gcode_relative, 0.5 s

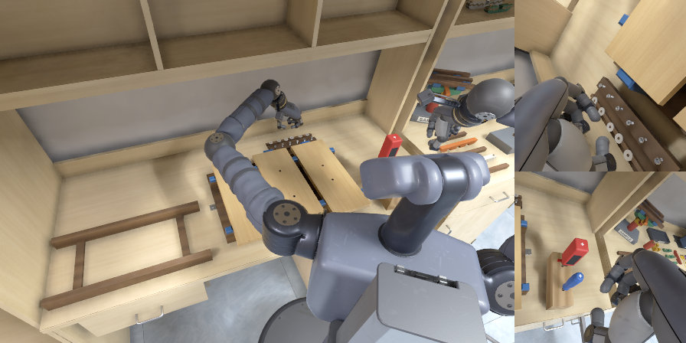R 360 -81 1135, 0 0 -100, 100 0 0, 10, tips 18 29 106, 18 65 108, 6 43 74, -10 40 66, -22 39 59. L 647 332 872, 14 17 -97, -45 89 9, 10, tips 17 -29 106, 17 -65 108, 6 -44 74, -10 -40 66, -21 -39 59. Base. Camera -314 183 1624, 66 19 -72, 28 -96 1

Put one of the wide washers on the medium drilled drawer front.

T1 G91 G1 X0.0 Y0.0 Z0.0 A0.0 B0.0 C0.0 S10.0
T2 G91 G1 X6.1 Y60.8 Z-12.0 A-9.3 B6.9 C20.9 S10.4
